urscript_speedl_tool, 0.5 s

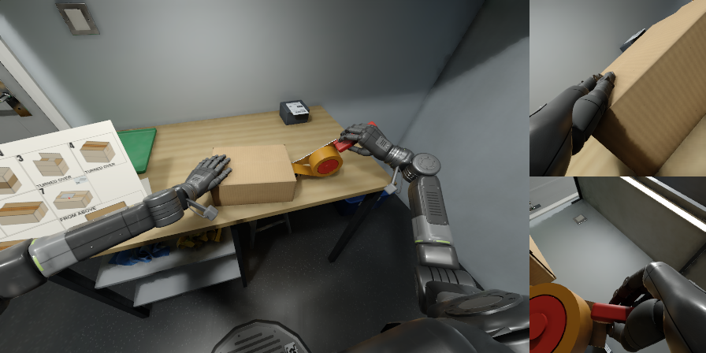R 266 394 540, -52 48 70, -57 -81 14, 15, tips 11 28 124, 20 58 124, 4 58 125, -12 55 119, -28 58 109. L -149 503 428, 15 89 43, -29 45 -85, 28, tips 51 -105 74, 27 -143 97, 4 -153 102, -18 -145 97, -40 -123 85. Base. Head -17 43. Camera 550, 1 72 69, 100 -1 0

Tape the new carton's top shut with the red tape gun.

speedl(in_tool([-0.002, 0.007, -0.003, -0.04, 0.00, 0.03]), a=5) # right
rq_move(254) # right
set_thumb([0.007, 0.000, -0.004]) # right
set_index([0.000, 0.007, 0.004]) # right
set_middle([0.000, 0.003, -0.001]) # right
set_ring([0.000, 0.000, 0.000]) # right
set_little([0.000, 0.000, 0.000]) # right
speedl(in_tool([0.000, 0.000, 0.000, 0.00, 0.00, 0.00]), a=5) # left
rq_move(192) # left
set_thumb([-0.003, -0.002, 0.000]) # left
set_index([0.000, 0.000, 0.000]) # left
set_middle([0.000, 0.000, 0.000]) # left
set_ring([0.000, 0.000, 0.000]) # left
set_little([0.000, 0.000, 0.000]) # left
set_base([0.000, 0.000, 0.000])
set_head([0.00, 0.00])
